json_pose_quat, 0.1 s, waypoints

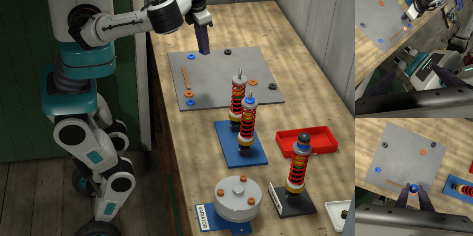R 449 -146 188, 17 4 -98, 18 -98 0, 29. L 276 92 466, -28 -31 -91, -51 -76 42, 128. Base. Camera 76 -1685 1124, 14 77 -62, 98 -18 -1
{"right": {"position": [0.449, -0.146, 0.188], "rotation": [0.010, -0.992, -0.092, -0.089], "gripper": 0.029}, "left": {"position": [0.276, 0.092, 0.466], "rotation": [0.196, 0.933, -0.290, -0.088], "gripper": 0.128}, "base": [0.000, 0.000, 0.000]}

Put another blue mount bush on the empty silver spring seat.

{"right": {"position": [0.465, -0.212, 0.229], "rotation": [0.002, -0.996, -0.010, -0.089], "gripper": 0.000}, "left": {"rotation": [0.195, 0.933, -0.289, -0.089]}}
